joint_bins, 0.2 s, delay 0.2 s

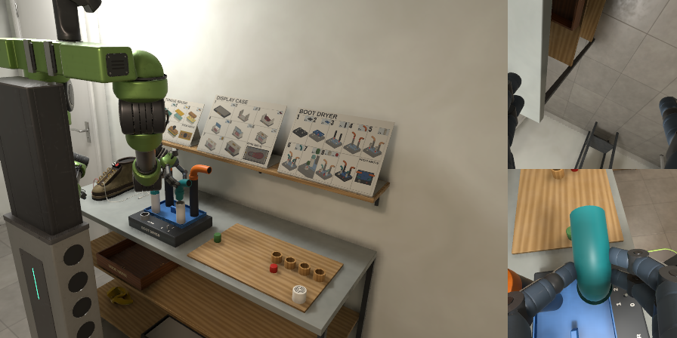R joints -49 34 67 -56 -103 -156, 506 56 1059, -13 -71 -69, -99 11 8, 25, tips 0 -21 144, 12 21 146, -12 21 146. L joints 48 -20 122 -28 -111 -35, 230 478 927, 21 38 -90, -94 -18 -29, 126, tips 0 75 145, 12 -74 147, -12 -74 147. Torso joints 737. Base. Camera -609 -1021 1700, 80 50 -35, 54 -84 4

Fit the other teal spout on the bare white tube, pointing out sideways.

126 126 127 125 132 131 21 128 128 128 128 128 128 128 128 128 128 128 128 128 128 128 255 128 128 128 128 128 128 128 128 128 128 128 128 128
